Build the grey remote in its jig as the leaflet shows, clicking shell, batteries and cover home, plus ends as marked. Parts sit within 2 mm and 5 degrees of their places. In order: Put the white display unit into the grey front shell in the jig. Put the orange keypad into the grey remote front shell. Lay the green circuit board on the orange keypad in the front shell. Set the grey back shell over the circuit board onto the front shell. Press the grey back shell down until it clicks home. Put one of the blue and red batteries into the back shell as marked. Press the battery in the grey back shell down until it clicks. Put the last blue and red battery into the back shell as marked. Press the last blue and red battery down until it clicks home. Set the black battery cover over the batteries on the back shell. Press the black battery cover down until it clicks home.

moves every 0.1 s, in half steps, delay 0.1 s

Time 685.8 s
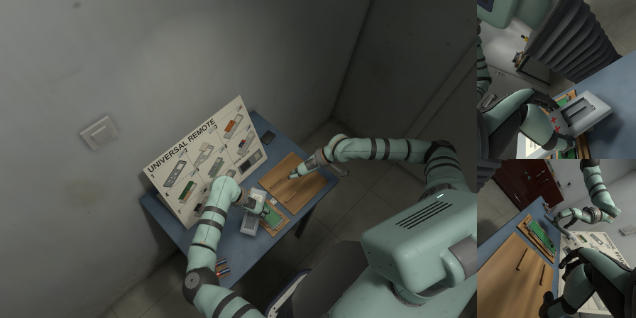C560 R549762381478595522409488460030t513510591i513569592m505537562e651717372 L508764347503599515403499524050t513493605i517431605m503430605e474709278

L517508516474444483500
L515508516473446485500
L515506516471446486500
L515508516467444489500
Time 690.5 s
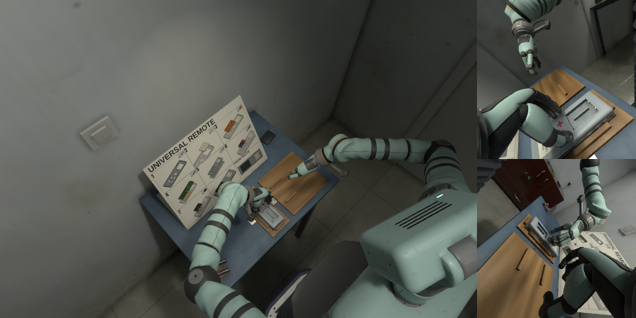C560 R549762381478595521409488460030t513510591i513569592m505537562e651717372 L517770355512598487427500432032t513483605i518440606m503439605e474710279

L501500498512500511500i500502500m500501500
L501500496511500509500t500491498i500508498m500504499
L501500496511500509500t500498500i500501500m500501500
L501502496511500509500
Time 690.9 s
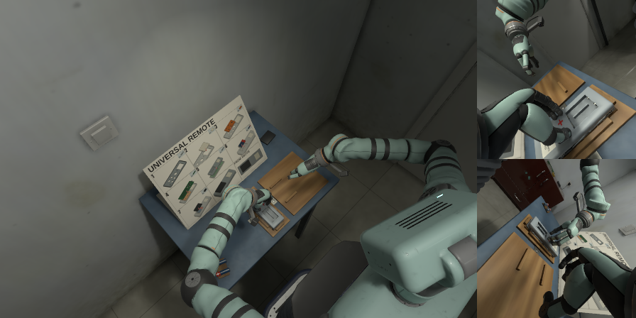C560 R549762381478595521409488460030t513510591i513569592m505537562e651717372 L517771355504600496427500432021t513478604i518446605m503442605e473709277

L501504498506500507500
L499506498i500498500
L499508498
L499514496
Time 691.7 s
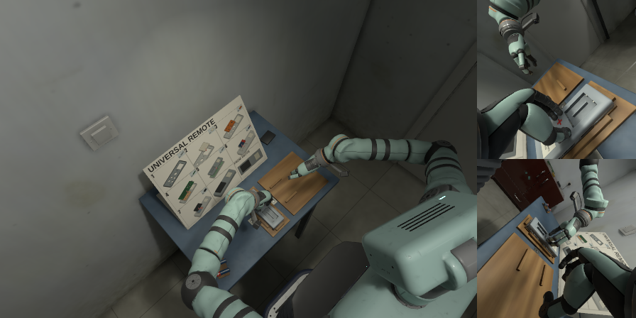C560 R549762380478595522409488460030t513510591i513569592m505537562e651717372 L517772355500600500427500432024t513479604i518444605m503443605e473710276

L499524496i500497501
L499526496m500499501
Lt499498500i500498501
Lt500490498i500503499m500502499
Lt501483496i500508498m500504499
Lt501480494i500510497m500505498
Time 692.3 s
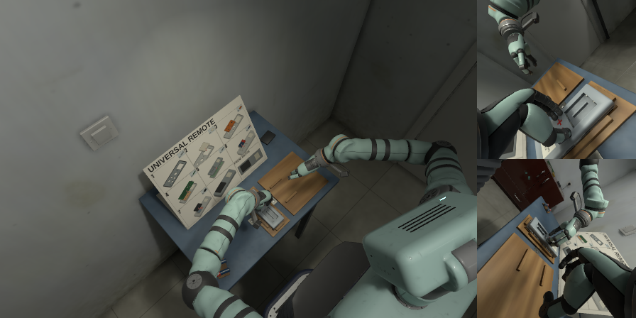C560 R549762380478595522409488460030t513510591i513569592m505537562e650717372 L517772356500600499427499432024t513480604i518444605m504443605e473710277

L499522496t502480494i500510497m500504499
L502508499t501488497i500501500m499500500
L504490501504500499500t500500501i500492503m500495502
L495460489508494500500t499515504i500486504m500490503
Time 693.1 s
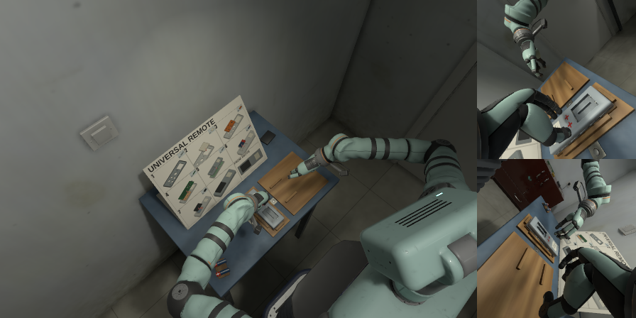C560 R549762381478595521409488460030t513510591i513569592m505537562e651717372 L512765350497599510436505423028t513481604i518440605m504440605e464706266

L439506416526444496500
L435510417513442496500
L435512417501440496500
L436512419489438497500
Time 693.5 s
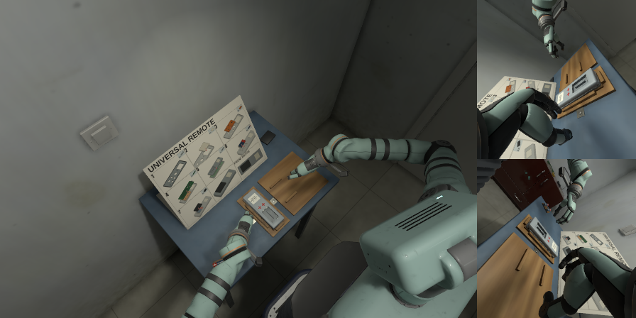C560 R549762381478595522409488460030t513510591i513569592m505537562e651717372 L499765333491596525473522406030t513482605i518439605m504439605e464719234

L435512422480438498500
L438512427477444499500
L445512435473450502500
L461510453478462503500
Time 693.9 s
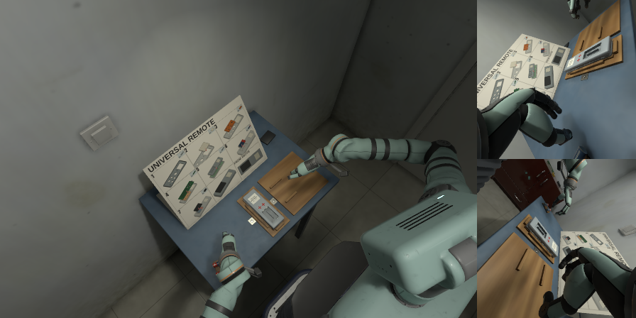C560 R549762381478595522409488460030t513510591i513569592m505537562e651717372 L485768315486599509517511402031t513482605i518439605m504439605e468723219

L476506470484474503500
L488502483
L498500492496496501500
hold
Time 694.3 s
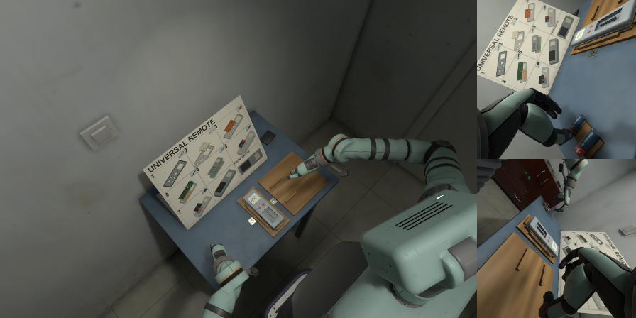C560 R549762381478595522409488460030t513510591i513569592m505537562e651717372 L478769308484599494537500407031t513482605i518439605m504439605e469723218

hold
L500498500
hold
L502508499t500495500i500504500m500504500
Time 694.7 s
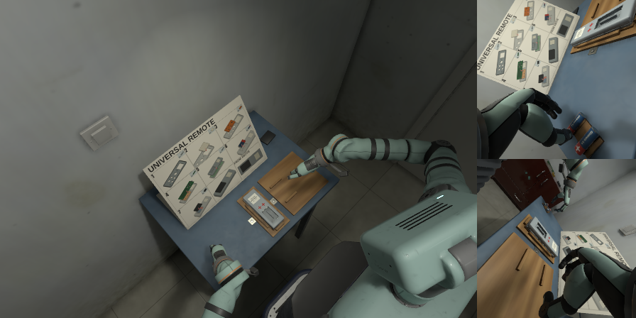C560 R549762381478595522409488460030t513510591i513569592m505537562e651717372 L478770308484598493537500407031t513482605i518439605m504439605e469723218

L504524499
L504534499i500504500m500504500
L501538498t501488497i500506499m500503499
L499528498t500499500i500501500m500501500
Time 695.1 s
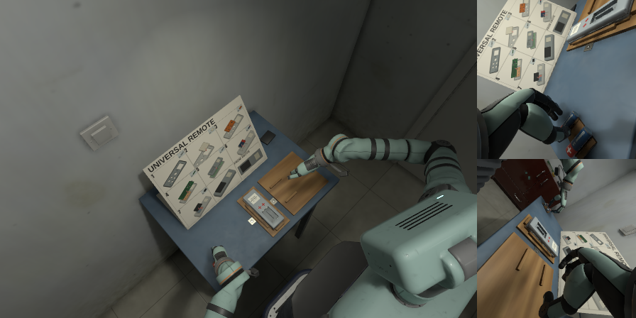C560 R549762381478595522409488460030t513510591i513569592m505537562e651717372 L479776308484598493537500407022t513477605i518443605m504443605e470726218

hold
L501500498t499505501
hold
hold
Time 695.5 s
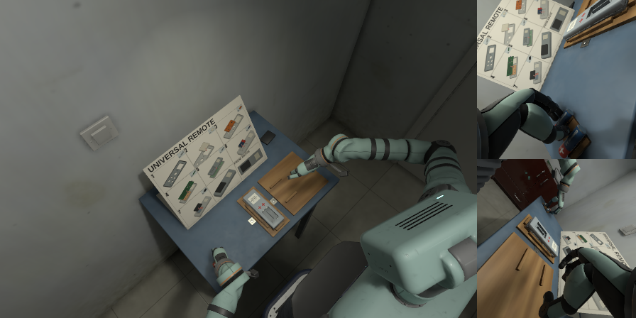C560 R549762381478595522409488460030t513510591i513569592m505537562e651717372 L479779308484598493537500407020t513477605i518444605m504444605e471727218

hold
hold
hold
hold
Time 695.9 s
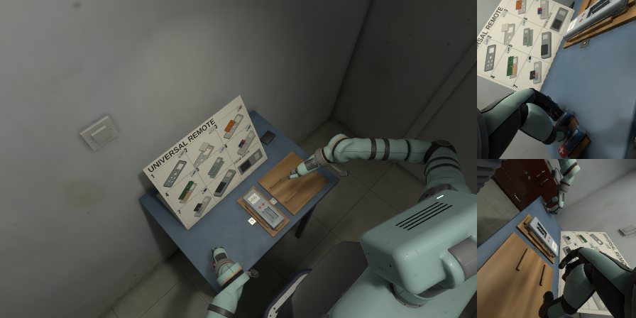C560 R549762381478595522409488460030t513510591i513569592m505537562e651717372 L479779308484598493537500407021t513477605i518444605m504444605e471727218

hold
hold
hold
Lt500497500i500502500m500502500
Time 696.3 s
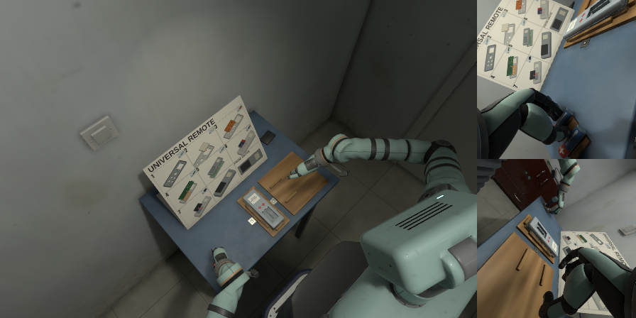C560 R549762381478595522409488460030t513510591i513569592m505537562e651717372 L479779308484598493537500407021t513477605i518444605m504444605e471727218

Lt500494500i500504500m500505500
hold
Lt500495500i500504500m500505500
Lt500495500i500504500m500505500
Lt500499500i500501500m500501500
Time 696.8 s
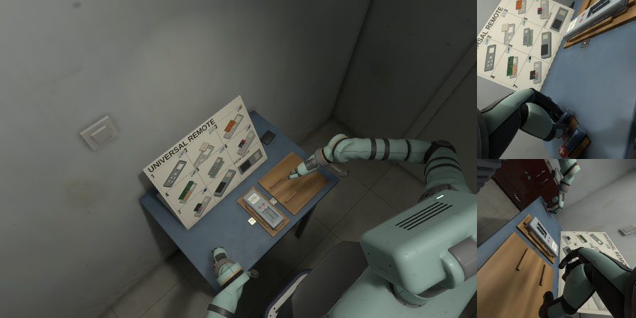C560 R549762381478595522409488460030t513510591i513569592m505537562e651717372 L479779308484598493537500407012t513472605i518448605m504449605e471727218

Lt500495498i500501499m500501499
Lt501491496i500504498m500502498
Lt501488496i500506498m500504498
Lt501490497
hold
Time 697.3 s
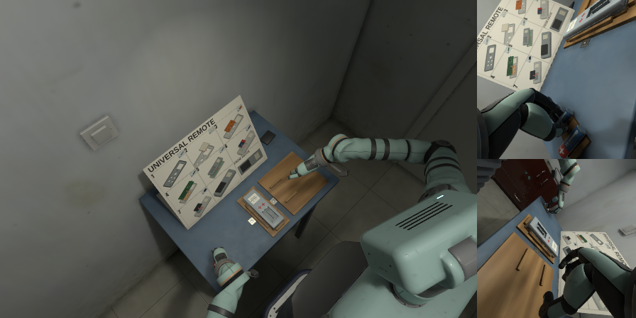C560 R549762381478595522409488460030t513510591i513569592m505537562e651717372 L479779308484598493537500407010t513471604i518448605m504449605e471727218

Li499506498
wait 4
L502498499
hold
hold
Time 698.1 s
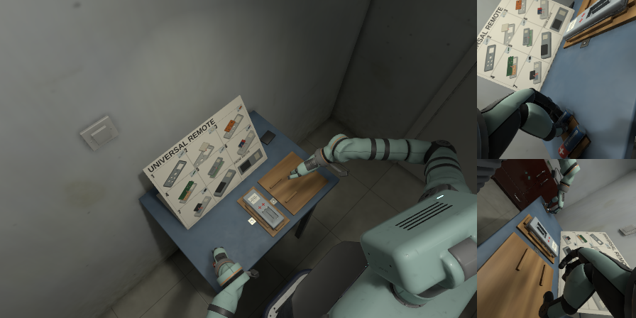C560 R549762381478595522409488460030t513510591i513569592m505537562e651717372 L479779308484598493537500407010t513471604i517448605m503449605e471727218

L500484500
L500468500
L502450501502502499500
L510438505506506498500
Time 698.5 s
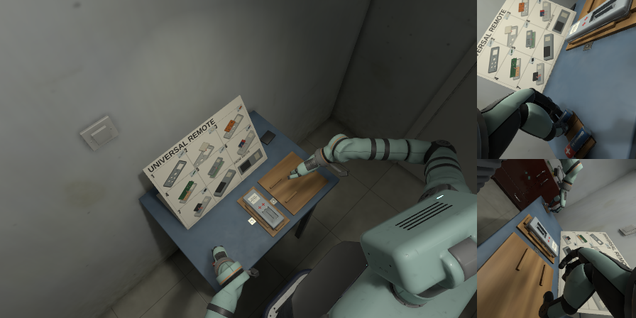C560 R549762381478595522409488460030t513510591i513569592m505537562e651717372 L479774308484599494537500407010t513471604i517448605m503449605e471726218

L531450520516524497500
L550468539526542496500
L561480549531550499500
L564488552530554501500e494496514
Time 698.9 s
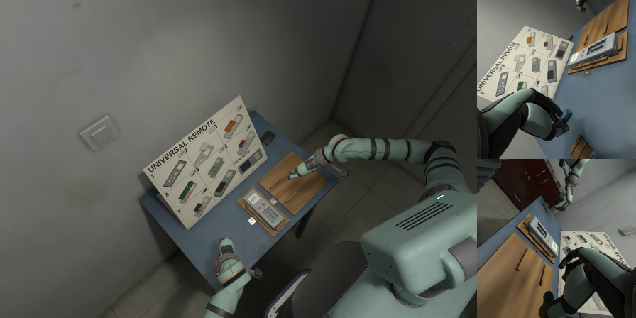C560 R549762381478595522409488460030t513510591i513569592m505537562e651717372 L487765315486598511516513402010t513471604i517448605m503449605e468723218

L569492556523558508500e487494541
L575494561513558515500e483492570
L576498565496556520500
L574502565482552522500
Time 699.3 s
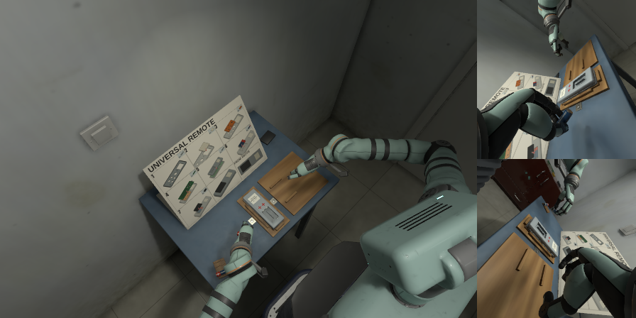C560 R549762381478595522409488460030t513510591i513569592m505537562e651717372 L502764329487595528472524407010t513471604i517448605m503449605e466722227

L569504561469548522500
L563504556463544522500
L557508552460540520500
L551510545463534515500
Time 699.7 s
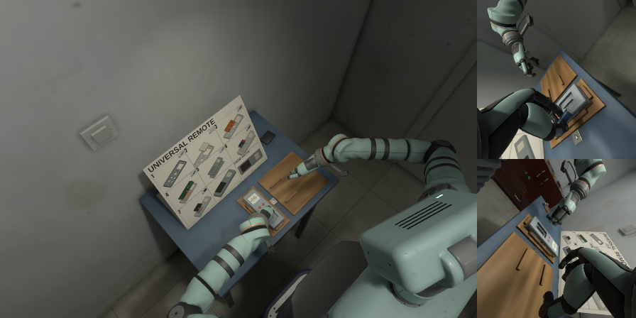C560 R549762381478595522409488460030t513510591i513569592m505537562e651717372 L516766342478597511439495421010t513471604i517448605m503449605e465713259

L535514527476522509500t500491497
L517518509489510503500
L504512501
L499502498500502500500
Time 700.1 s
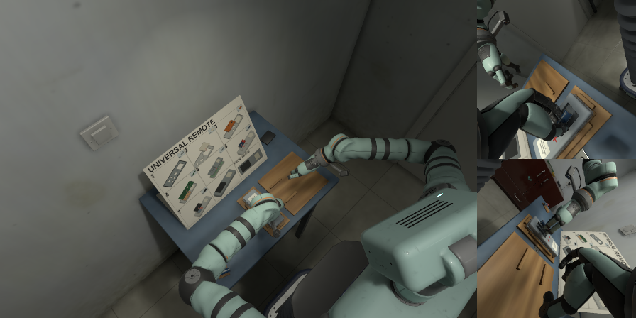C560 R549762381478595521409488460030t513510591i513569592m505537562e651717372 L522770347472596499430479432010t513471604i517448605m503449605e472707277

hold
L501498498
hold
hold
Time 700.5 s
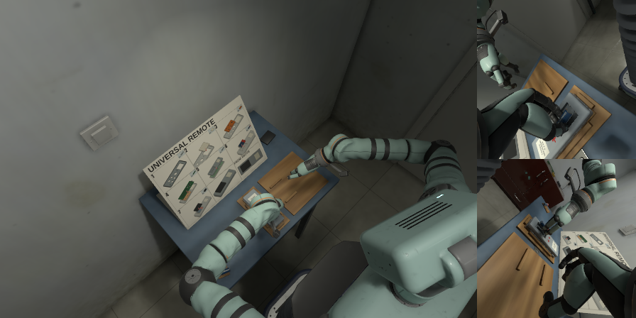C560 R549762381478595521409488460030t513510591i513569592m505537562e651717372 L522770347472596499429479433010t513471604i517448605m503449605e472707278

L499504496499498498500
L497510497
L499506498500498500500
hold
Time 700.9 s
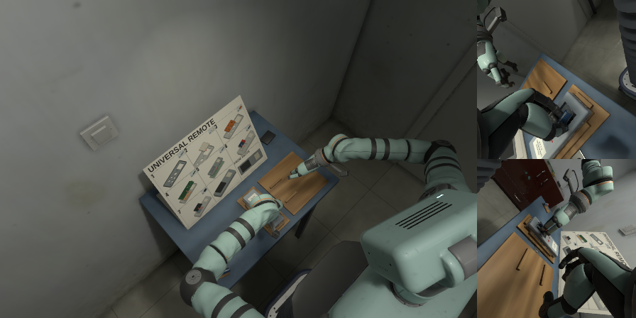C560 R549762381478595522409488460030t513510591i513569592m505537562e651717372 L522772347473596498430479432010t513471604i517448605m503449605e472708277

hold
Lt500493498i500504499m500503499
Lt500498500i500501500m500501500
Lt500501500i500499500m500499500
L499498498t500501500i500499500m500498500
Lt500501500i500498500m500498500
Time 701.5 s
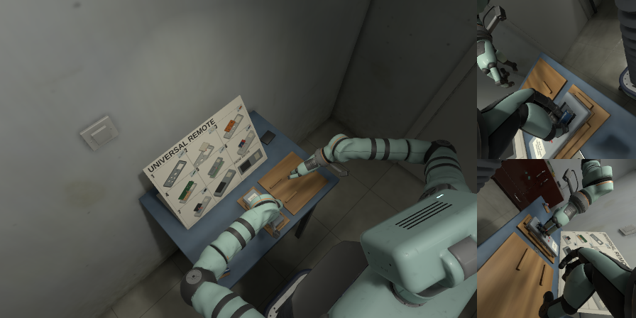C560 R549762381478595521409488460030t513510591i513569592m505537562e651717372 L522772347473596498430479432011t512472605i517448605m503449605e472708278

Lt500502500i500497500m500497500
Li500498500
Li500501500
L499496498t500502500i500501500
L501488498i500500501
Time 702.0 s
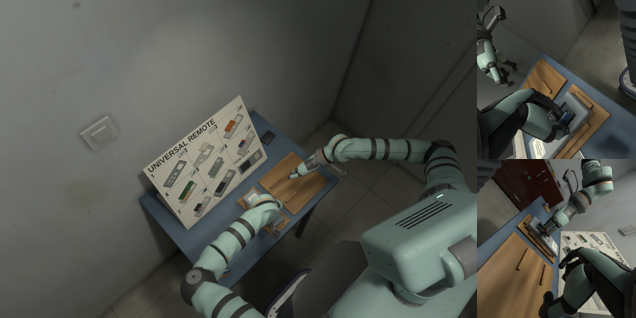C560 R549762381478595521409488460030t513510591i513569592m505537562e651717372 L522772347473596498430479432017t512475605i517446605m503445605e473708278

L501480498i500499500
L499476496
L499478496
L499486498
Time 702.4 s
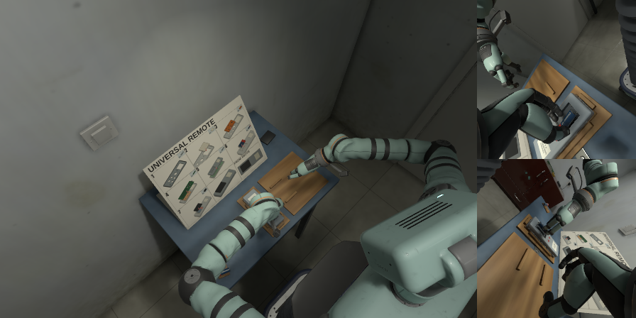C560 R549762381478595521409488460030t513510591i513569592m505537562e651717372 L522769347473596498430479432018t512476605i517446605m503445605e472706278

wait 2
L501496498
Lt500497500i500502500m500503500
L499498496501500496500t500494500i500504500m500505500
L497498497502500491500m500505500
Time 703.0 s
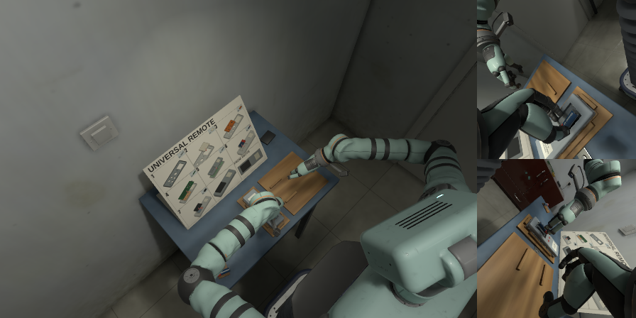C560 R549762381478595521409488460030t513510591i513569592m505537562e651717372 L522768347473596498430479432017t512476605i517446605m503446605e471705278

L497500497501500483500t500495500i500504500m500505500
L496502495501502477500t500495500i500504500m500505500
L494502495501502475500t500495500i500504500m500505500
L494502495501500475500t500495500i500504500m500505500
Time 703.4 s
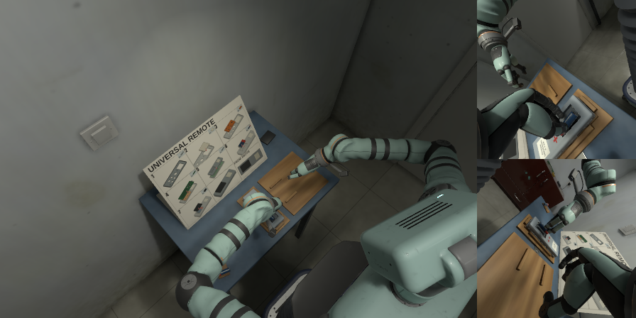C560 R549762381478595521409488460030t513510591i513569592m505537562e651717372 L522768347482598499428486432007t512470605i517450605m503451605e470707274

L497500497502500480500t500495500i500504500m500505500
L499500496502500487500i500505500
L499504496t500498499i500502500m500501499
L499506498t501487495i500508497m500505498
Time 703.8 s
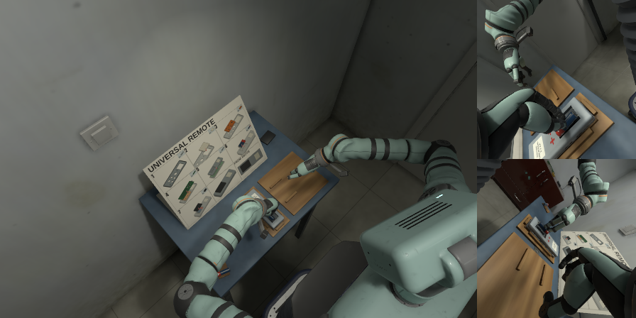C560 R549762381478595521409488460030t513510591i513569592m505537562e651717372 L521769347498600500426499432000t512465605i517454605m503457606e469711270

L501508498t501492497i500504498m500502499
L499512496t501494499i500502499m500501500
L499514496t501492498i499504499m500501500
L499516496
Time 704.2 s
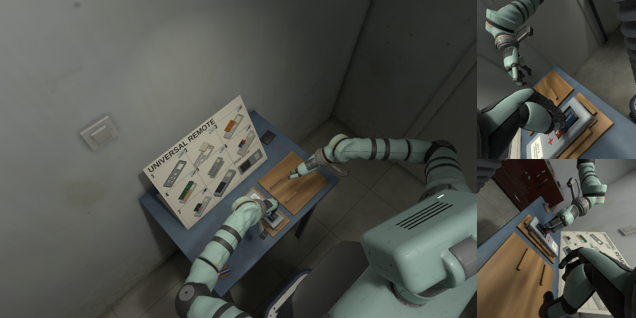C560 R549762381478595522409488460030t513510591i513569592m505537562e651717372 L522770347500600500427500432000t513463605i518456605m503461603e469712270

L499516496
L499518496
L499520496
L499522496
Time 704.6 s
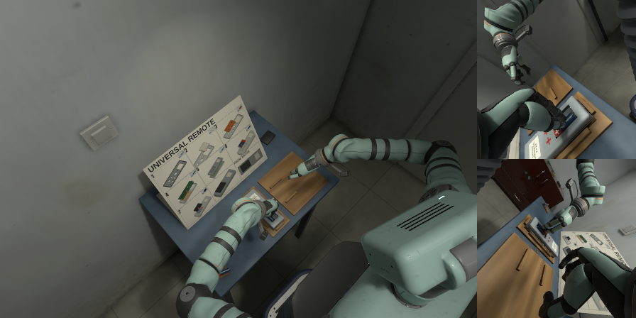C560 R549762381478595522409488460030t513510591i513569592m505537562e651717372 L522771347500600501427501432000t512463605i518456606m503461603e470712270

L499524496
hold
hold
L499510496t501493497i500502498m500498501
L496494495t501501499i500496499m499492502
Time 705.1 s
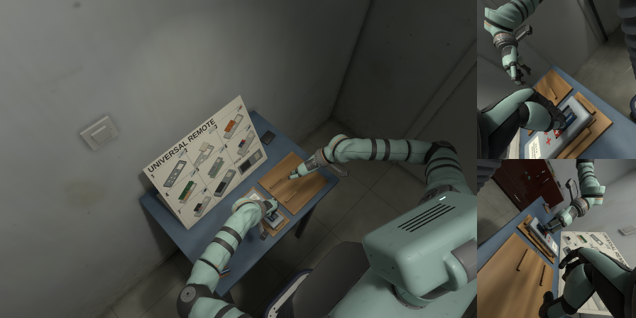C560 R549762381478595522409488460030t513510591i513569592m505537562e650717372 L522771347500600501427501432000t512464605i518456606m503461603e470713270

L490466486504494501500t500511500i500490500m500486502
L482442474511484503500t500514500i500489500m500486501
L466460450524468503500t500512500m501489500
L451490427532454503500
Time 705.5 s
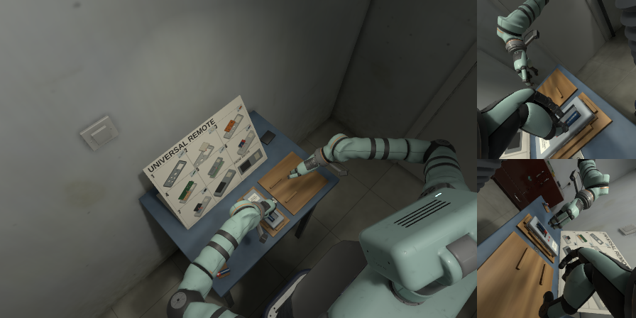C560 R549762381478595521409488460030t513510591i513569592m505537562e651717372 L518764344498600507433504426013t513473605i518446605m503448605e466709265

L442502417534446500500e503568343
L436508419527444498500e528572343
L434512420513442496500e536552364
L434512420501440496500
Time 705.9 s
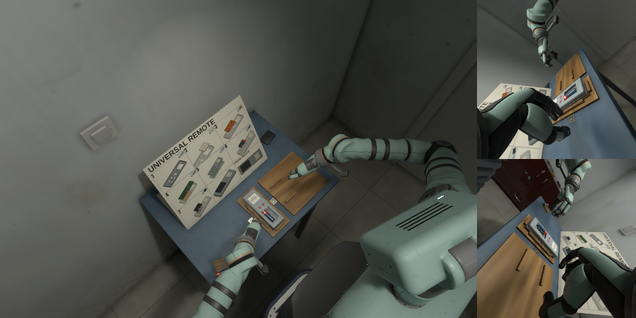C560 R549762381478595522409488460030t513510591i513569592m505537562e651717372 L505765327492596525468522408021t513477604i518444605m504444605e465721233

L433512422489438497500
L433514424480440498500
L437514429475444499500
L445512437473448502500
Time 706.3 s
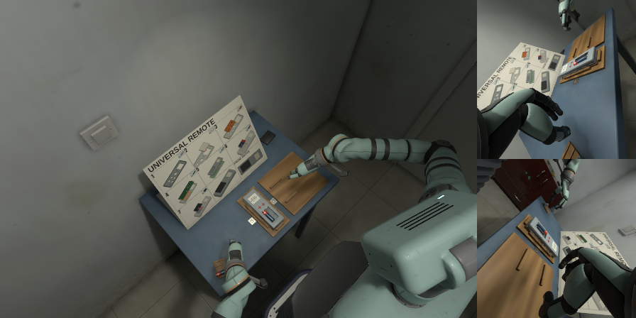C560 R549762381478595522409488460030t513510591i513569592m505537562e651717372 L490768310486598511512513402021t513477604i518444605m504443605e471725213

L461508453480460504500
L474504470487476504500
L487502485490488503500
hold
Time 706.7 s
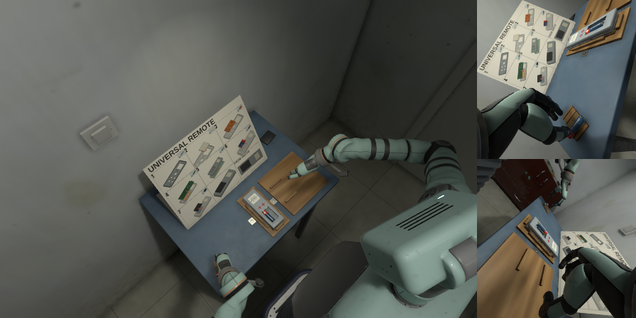C560 R549762381478595522409488460030t513510591i513569592m505537562e651717372 L482769300484599495536501407021t513477604i518444605m504443605e473726210

hold
hold
hold
L502516499500498500500
L502534499500496500500
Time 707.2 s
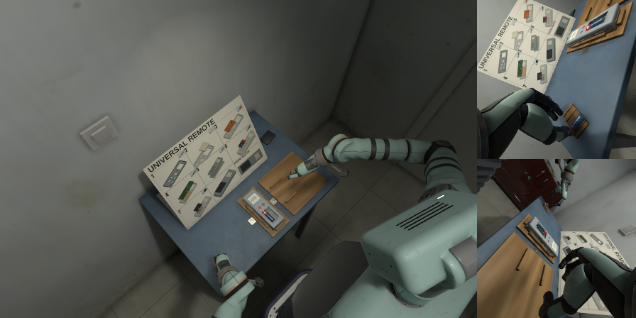C560 R549762381478595522409488460030t513510591i513569592m505537562e651717372 L482770300484598493537500407021t513477604i518444605m504443605e473726211

L499538498
L499532498500498500500
L502520499
hold
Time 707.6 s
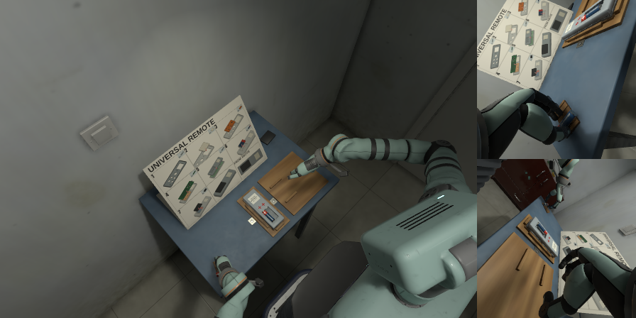C560 R549762381478595522409488460030t513510591i513569592m505537562e651717372 L482778300484598493539500408021t513477604i518444605m504443605e476730211

hold
hold
Lt500495500i500504500m500504500
hold
Lt500495500i500504500m500504500
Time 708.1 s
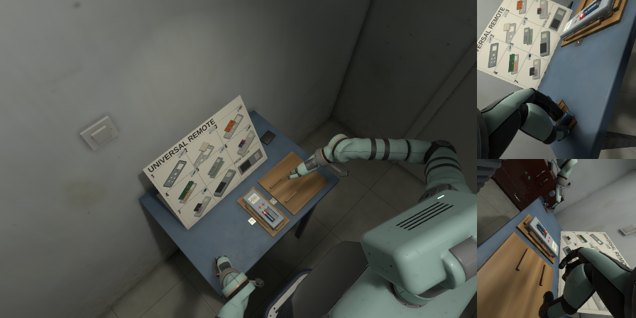C560 R549762381478595522409488460030t513510591i513569592m505537562e651717372 L482779301484598493539499408017t513475604i518446605m504445605e477730211

Lt500496500i500504500m500504500
Lt500496500i500504500m500504500
Lt500501500i500499500m500504500
Lt500496499i500502499m500500499
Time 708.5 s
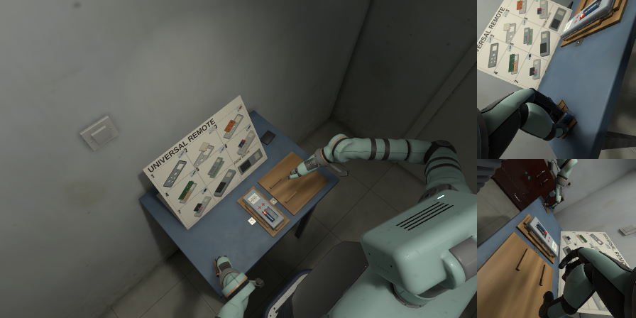C560 R549762381478595522409488460030t513510591i513569592m505537562e651717372 L482778301484598493539499408011t513472605i518449606m504449605e477730211

Lt500492497i499504498m500500499
Lt501487496i499507498m500501499
Lt501489496m500503499
hold
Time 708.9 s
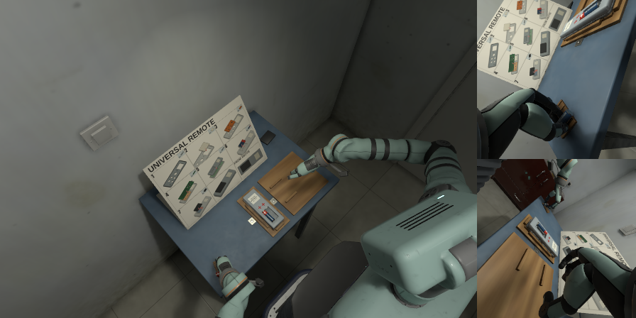C560 R549762381478595522409488460030t513510591i513569592m505537562e651717372 L482778301484598493539499408010t513471604i517449605m504448605e477730211

Lt501491497i500507498
hold
hold
L499482498
